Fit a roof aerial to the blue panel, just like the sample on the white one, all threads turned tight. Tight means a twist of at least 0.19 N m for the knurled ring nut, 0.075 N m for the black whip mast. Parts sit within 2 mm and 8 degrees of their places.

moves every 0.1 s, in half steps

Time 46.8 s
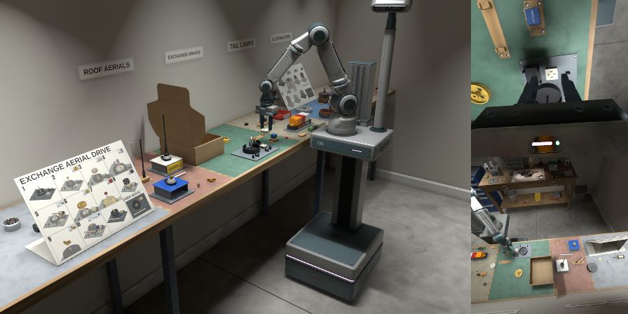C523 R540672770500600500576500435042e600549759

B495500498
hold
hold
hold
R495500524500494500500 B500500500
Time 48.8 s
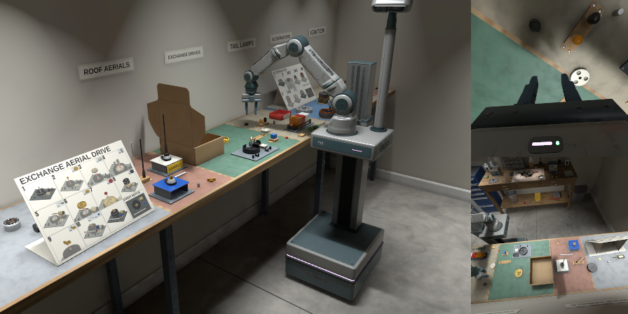C523 R523674848501600500600499504042e582568799

R476514606500472500500
R477524602500472500500
R481548585500476502500
R484568561500482502500
R492568535502490501500
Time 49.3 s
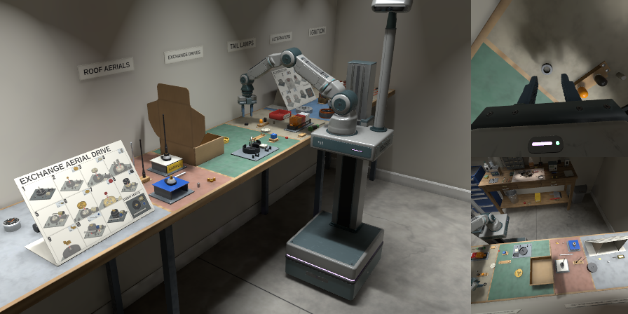C523 R518685870500600500597500525042e576585816

R497552513
R498526500
hold
R500500498500500500500
hold
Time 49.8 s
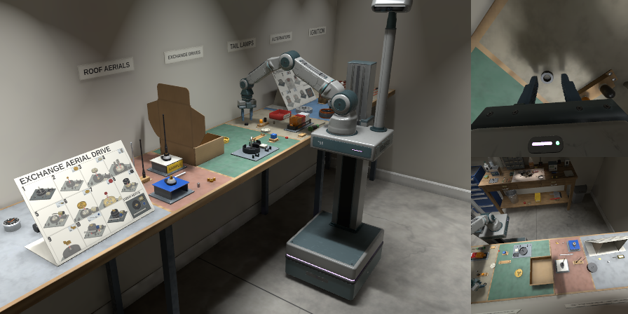C523 R517690870500600500597500526042e575589818

hold
R499504496
R497508495
R496512493
R496514493
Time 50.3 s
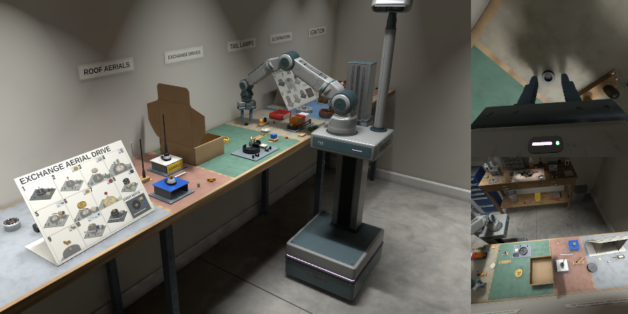C523 R517692869500600500597500526042e574589818

R498518492
R499522494
R500522498
R500518500
hold
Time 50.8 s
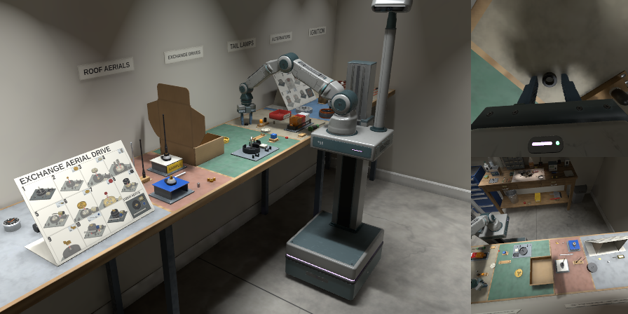C523 R516697868500600500597500526042e573592818

hold
hold
R502500500500500500460
R502500500500500500460
R500500500500500500475
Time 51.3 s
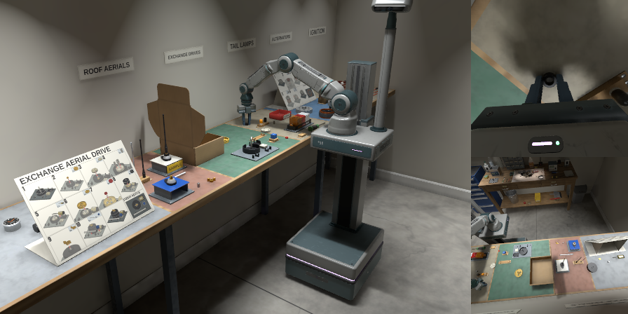C523 R517697868500600500597500526024e573592819

hold
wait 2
R501474498
R505446495
R516420482500496500500
R529412465500492500500e532424460
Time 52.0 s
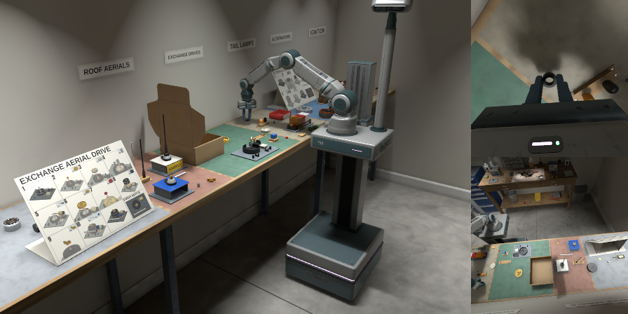C523 R517690867500600500597500526024e576585816

R543414447500490500500
R554426432500488498500
R563436426500486498500
R564442423500484498500
R564446421498484500500
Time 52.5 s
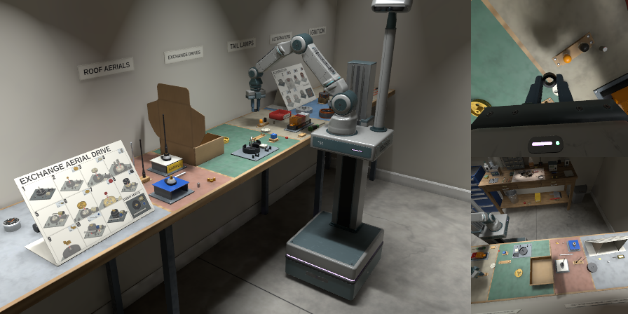C523 R531669850500600501593500537024e589563802

R564448421498484499500
R566448421500484498500
R566446421500484498500
R566446421500484500500
R566448421500484500500
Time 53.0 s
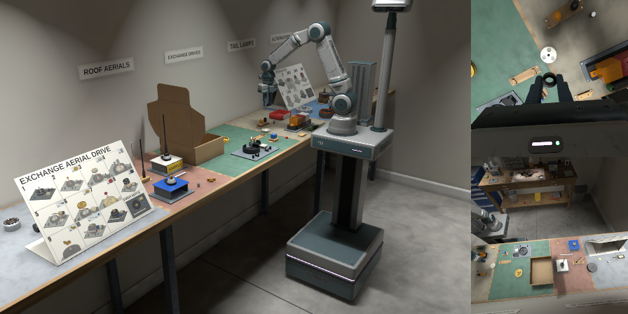C523 R548655830500600501587500550024e609548787

R565448419500484498500
R562450422498484499500
R549460439498488499500
R534474459500492498500
R514488480500496498500
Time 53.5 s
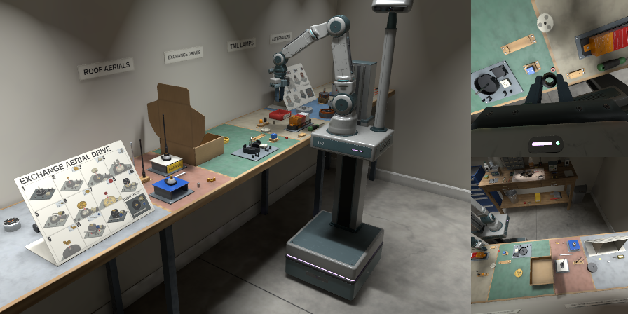C523 R562644813500600501580500560024e628541775

R504496493
hold
hold
B501500500
B505500501
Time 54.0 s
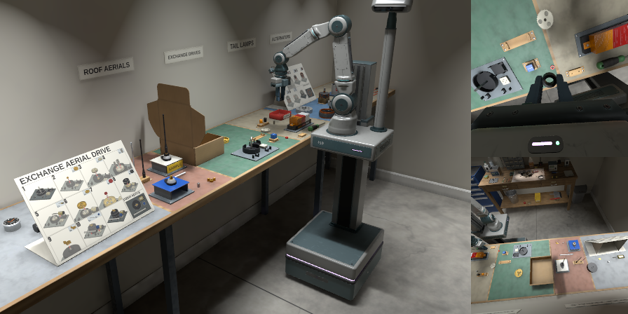C523 R562644812500600500580499560024e629541774

B512500502
B519500503
R498500499 B525500504
B531500505
B537500506
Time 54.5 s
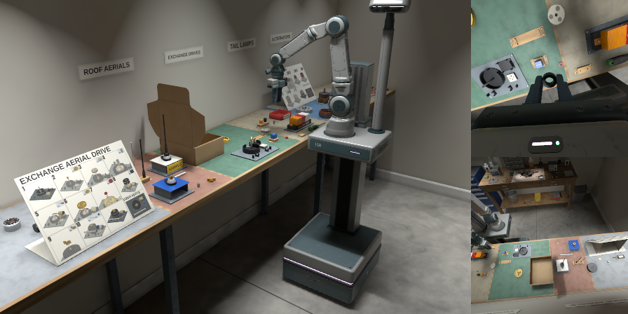C523 R556644803500600500579500561024e623541766

B543500506
B548500507
B553500508
B557501510
B561501511
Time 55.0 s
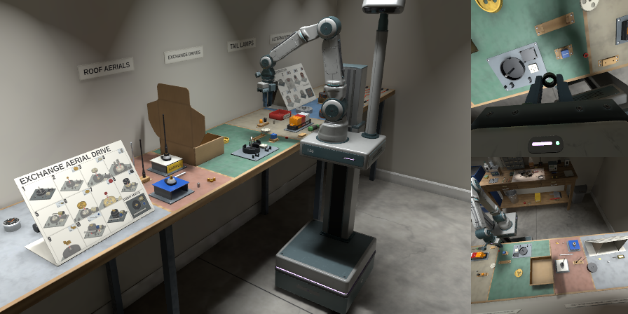C523 R540644780500600500577499563024e608541744

B565501510
B569500509
B572501510
B574501512
B575501513
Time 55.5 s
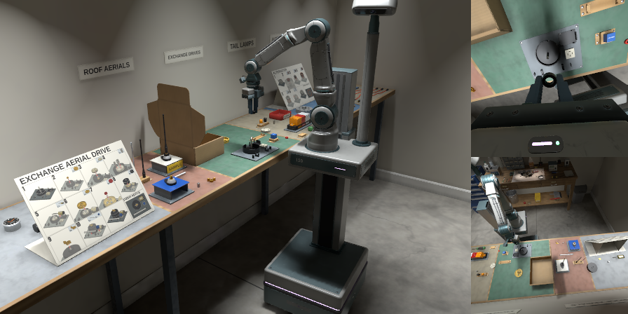C523 R522644750500600500575499566024e588541714

B576501511
B577501512
B578501512
B577501512
B576501512
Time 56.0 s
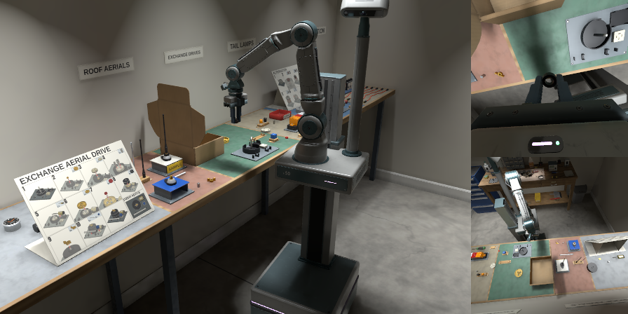C523 R498644708500600500572499570024e568541679

B574501511
B572501511
B570501511
B567501510
B563501509
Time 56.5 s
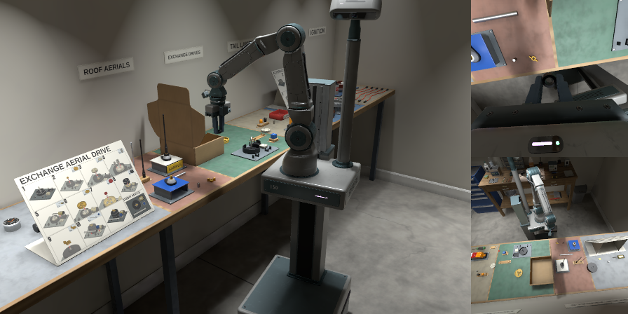C523 R479644672500600501569499573024e551541645

B559500508
B555500508
B550500508
B544500509
B539500507
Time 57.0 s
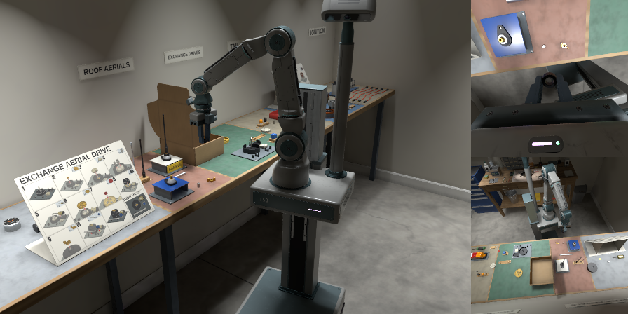C523 R466644645500600501567499575024e539541620

B533500505
B527500505
B521500504
B515500503
B508500502
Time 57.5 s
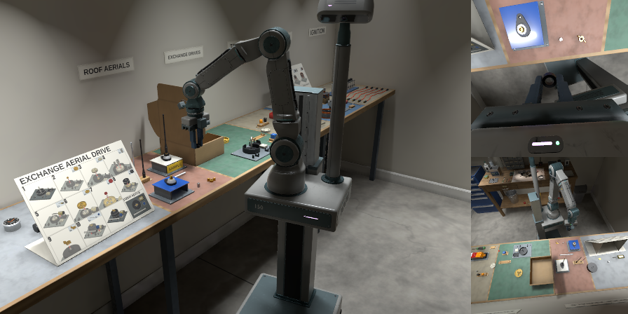C523 R460644631500600501566499576024e533541608

hold
hold
hold
hold
R478510501500498500500
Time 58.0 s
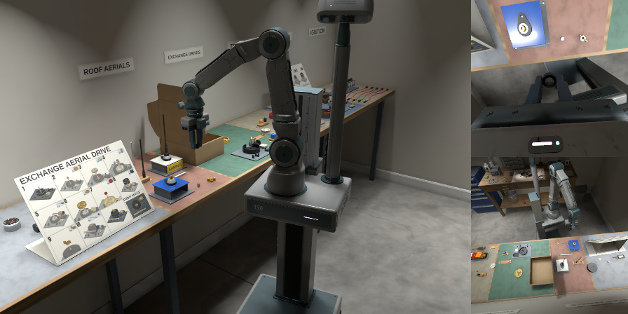C523 R460644631500600500565499576024e533541607

R451522503500496500500
R423536506500494500500
R407544505500492500500
R405554506500492502500
R409564507500492502500
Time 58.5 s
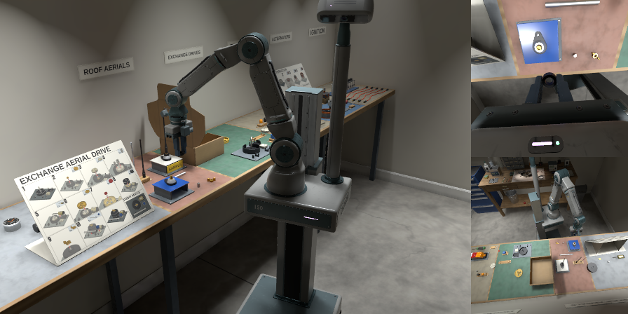C523 R441653632501600500561499579024e512546612

R433580505
R460592503500496502500
R482580502
R496556501
R500528500500500500500
